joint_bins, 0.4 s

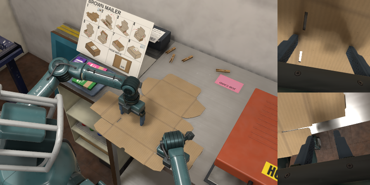R joints 117 73 -97 121 -79 96 -136, 381 -312 47, 13 1 -99, 7 -100 0, 40. L joints 108 7 -100 78 109 -86 73, 471 -27 15, 0 0 -100, 7 -100 0, 99. Torso joints 266. Base. Camera -92 -545 1041, 51 43 -75, 64 -76 0

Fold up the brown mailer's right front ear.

126 128 127 128 126 126 128 92 128 132 128 133 127 128 129 232 128 128 128 128
